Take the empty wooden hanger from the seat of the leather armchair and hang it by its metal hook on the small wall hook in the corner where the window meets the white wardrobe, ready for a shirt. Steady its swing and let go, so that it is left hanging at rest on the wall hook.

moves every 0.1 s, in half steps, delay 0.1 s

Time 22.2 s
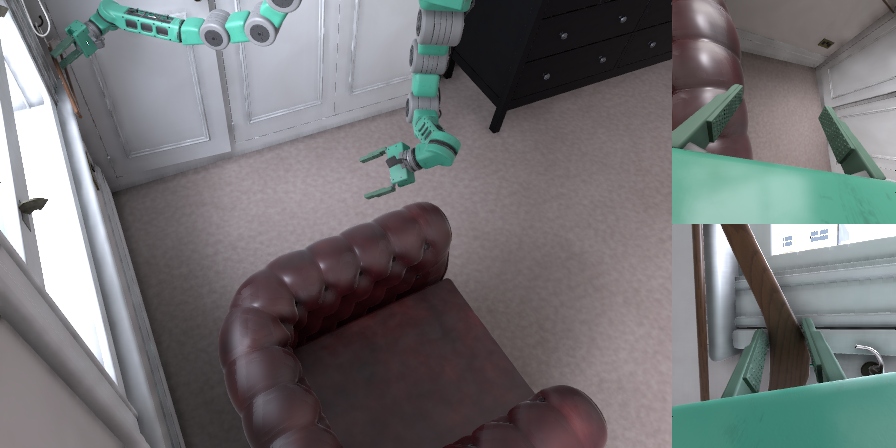C554 R286792618443519420500403476045e415777651 L534804516423562510488470595104e584805595

R500502500
R500502500
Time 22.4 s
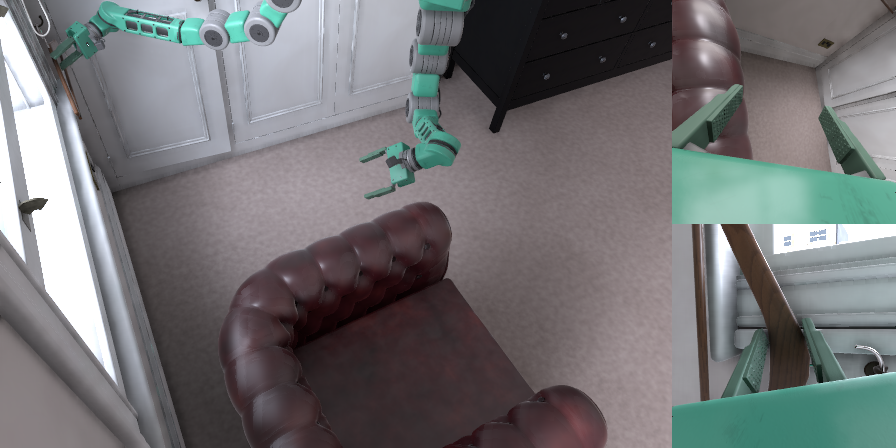C554 R286792618443519420501403476045e415777651 L534804516423562510488470595104e584805595

hold
hold
R500502500500500500527
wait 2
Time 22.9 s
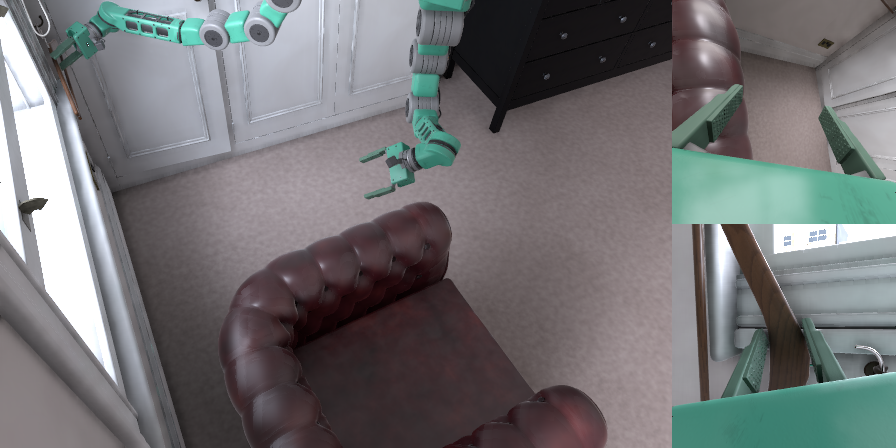C554 R285792618442519420501403476046e415777651 L534804516423562510488470595104e584805595

hold
hold
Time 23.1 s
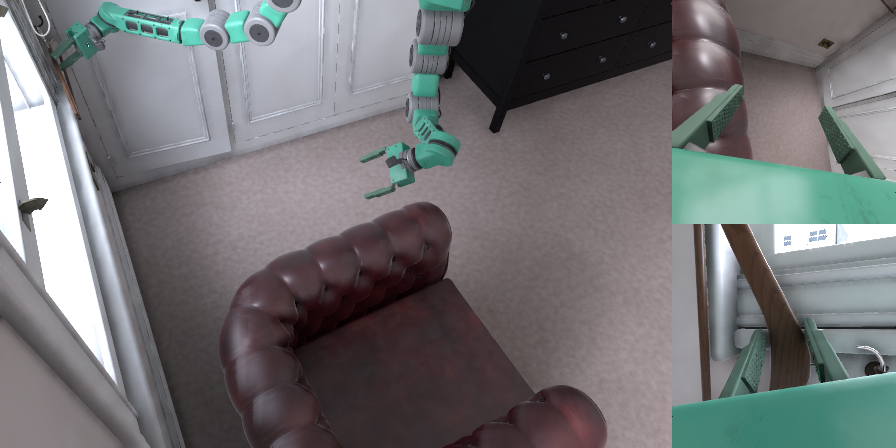C554 R286793618443519420501403476056e415777651 L534804516423562510488470595104e584805595

hold
hold
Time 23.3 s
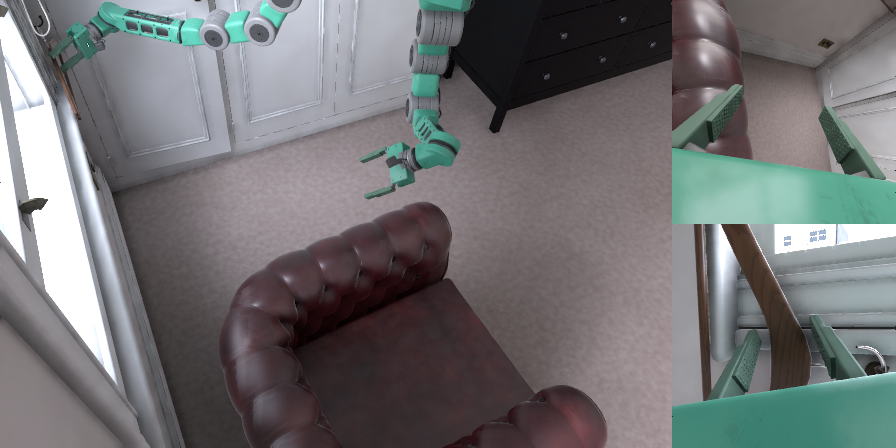C554 R286793618443519420501403476072e415777651 L534804516423562510488470595104e584805595

hold
R504500502
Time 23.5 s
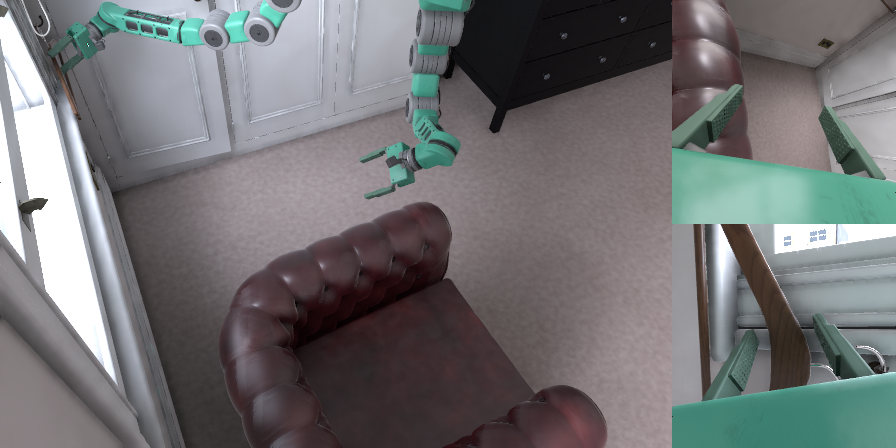C554 R286792618443519420501403476072e415777651 L534804516423562510488470595104e584805595

R511498507
R517498512
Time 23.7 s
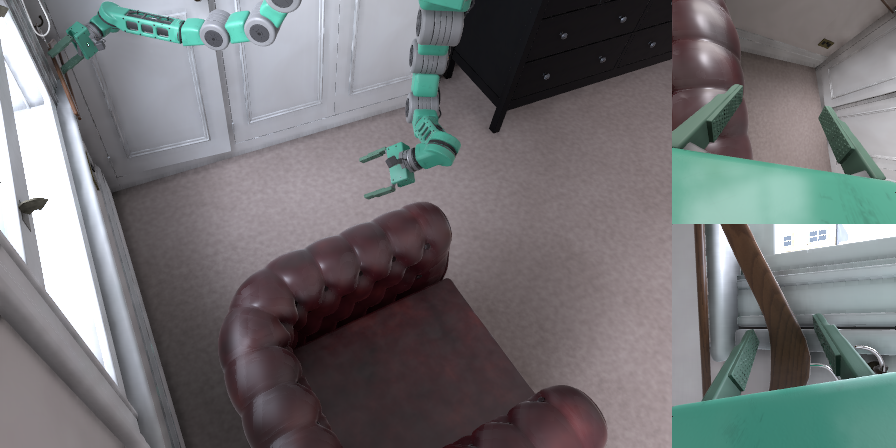C554 R286792618443519420501403476072e416777651 L534804516423562510488470595104e584805595

R521498514
R530498522
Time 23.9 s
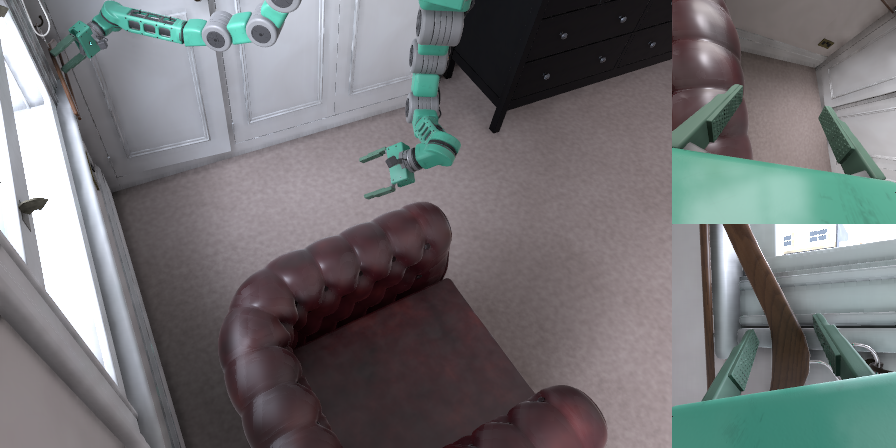C554 R289792620442519420501403476072e418779651 L534804516423562510488470595104e584805595

R545496531
R559496542
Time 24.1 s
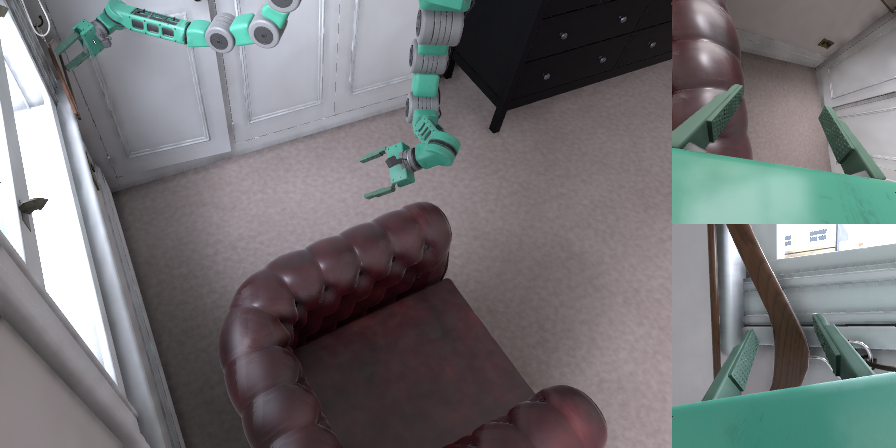C554 R293792623442519421501403476072e422781652 L533804516423562510488470595104e584805595

R568496548
R573494550
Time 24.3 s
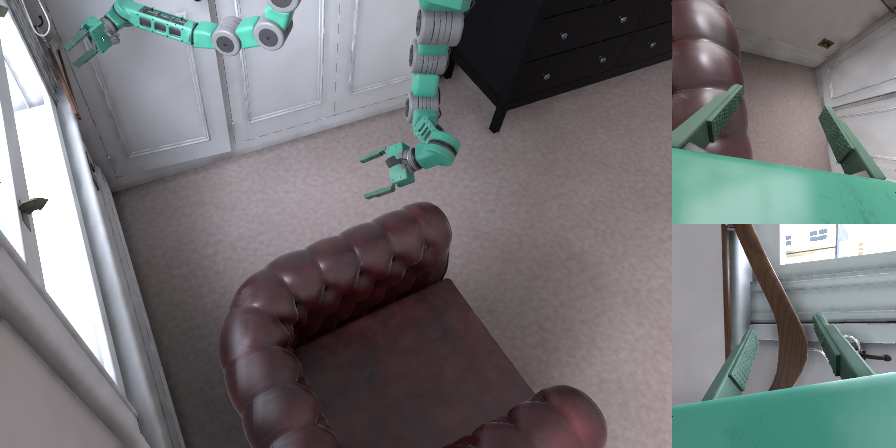C554 R300791628442519421501403476072e427785653 L534804516423563510488470595104e584805595

R573494550500498500500
R567494546
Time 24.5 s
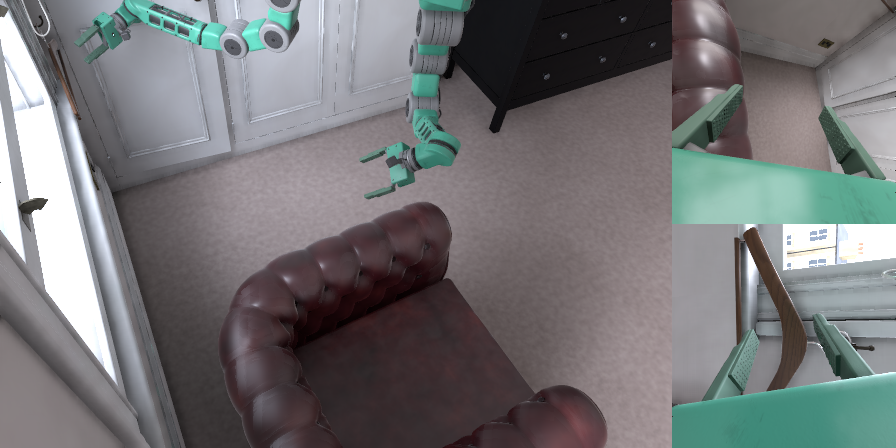C554 R307791633442519421501403476072e433788653 L534804516423563510488470595104e584805595

R558494541
R541494529
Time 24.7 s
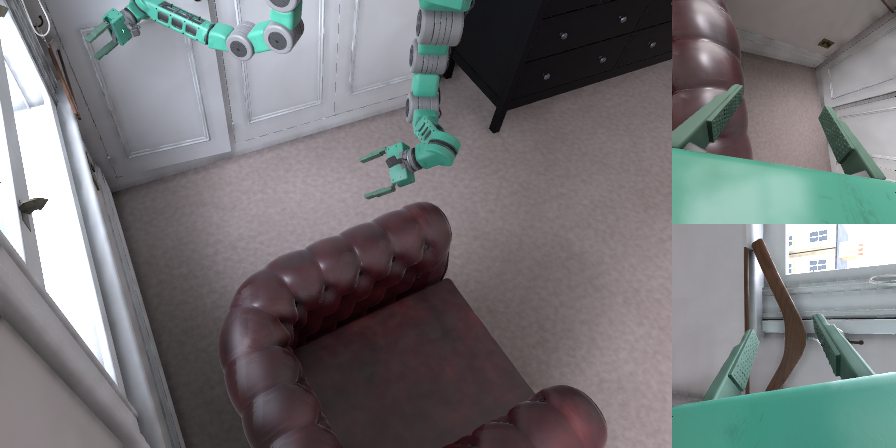C554 R315790638442519421501403476072e438789654 L534804516423563510488470595104e584805595

R518498514
R505500503
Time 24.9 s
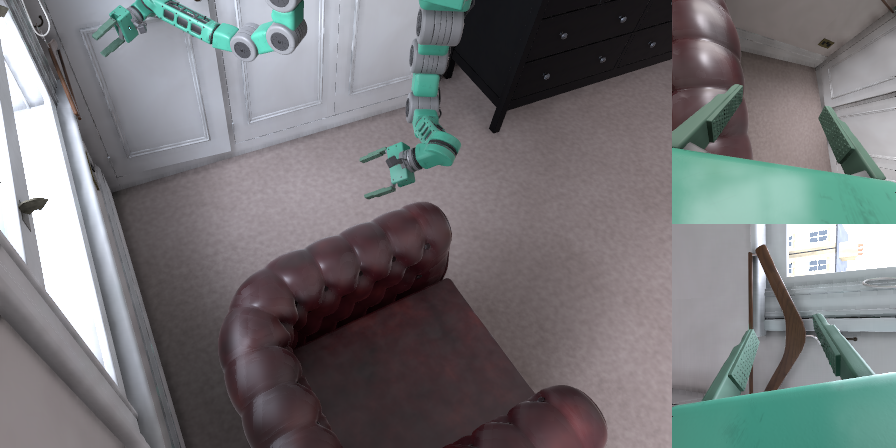C554 R316790639443519420501403476072e439790654 L534804516423563510488470595104e584805595

hold
hold
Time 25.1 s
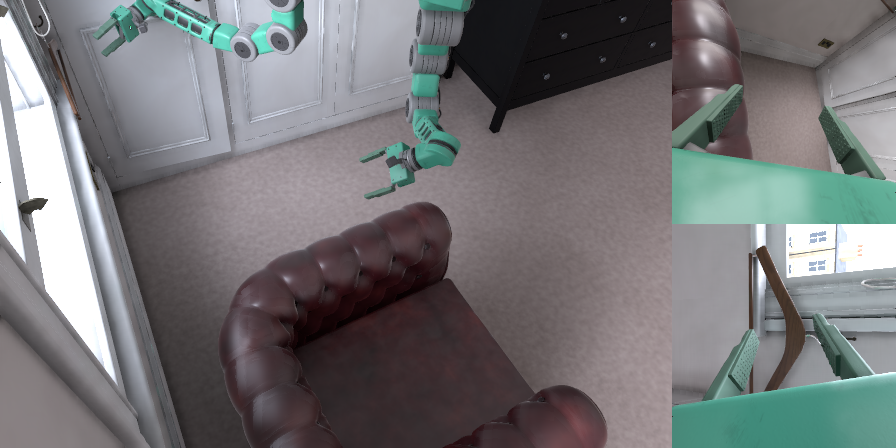C554 R316790639443519420501403476072e439790654 L534804516423562510488470595104e584805595

hold
hold
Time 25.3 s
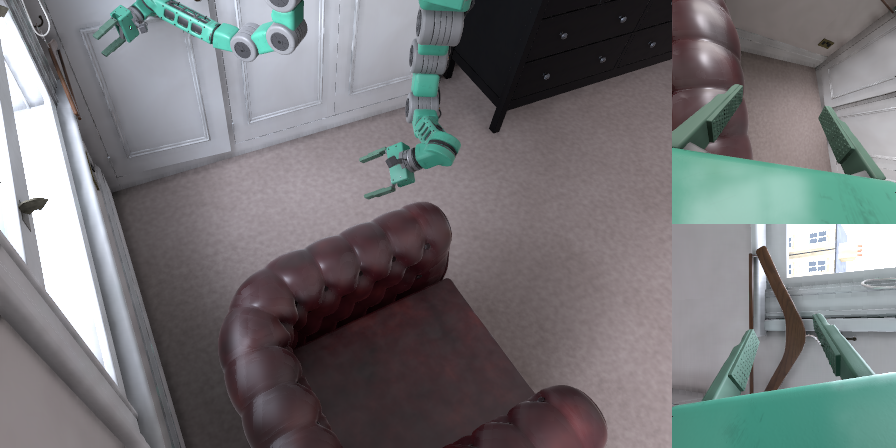C554 R316790639443519420501403476072e439790654 L534804516423562510488470595104e584805595

hold
hold
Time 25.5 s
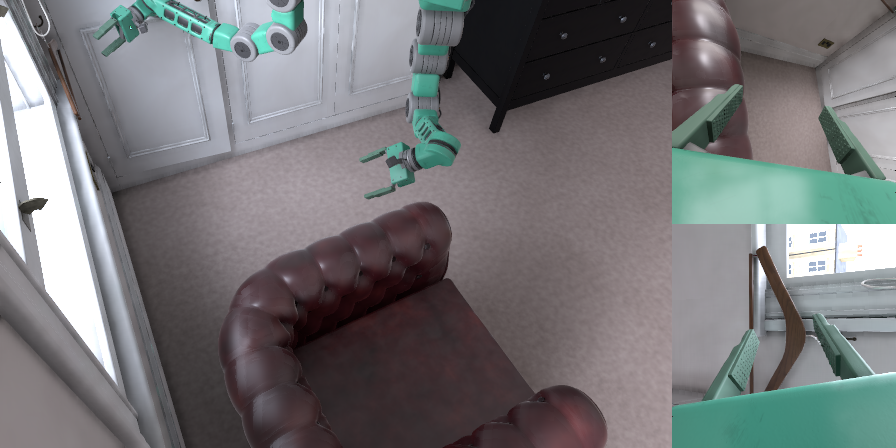C554 R316790639443519420501403476072e439790654 L534804516423562510488470595104e584805595

hold
hold
